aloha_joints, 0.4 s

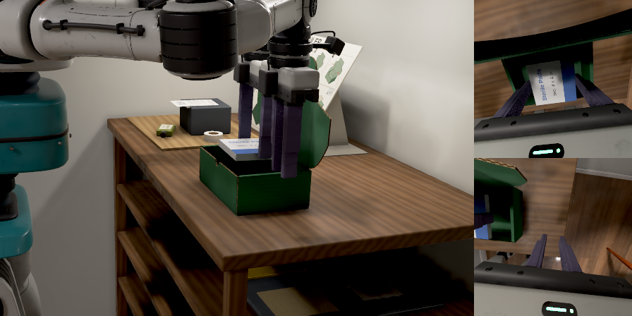R joints 92 55 -86 104 -88 95 -130, 456 -272 123, 1 0 -100, -1 -100 0, 30. L joints 89 -3 -85 65 -93 95 -113, 487 -61 105, -1 2 -100, -2 -100 -2, 103. Torso joints 382. Base. Camera 21 -1213 430, 34 90 -27, 94 -34 3
[1.557, -0.057, -1.487, 1.127, -1.616, 1.663, -1.976, 0.81, 1.604, 0.962, -1.501, 1.815, -1.535, 1.659, -2.271, 0.23, 0.382, 0.000, 0.000, 0.000]

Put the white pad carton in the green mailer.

[1.520, -0.028, -1.510, 1.151, -1.645, 1.620, -1.955, 0.79, 1.603, 0.962, -1.500, 1.815, -1.535, 1.659, -2.272, 0.23, 0.382, 0.000, 0.000, 0.000]
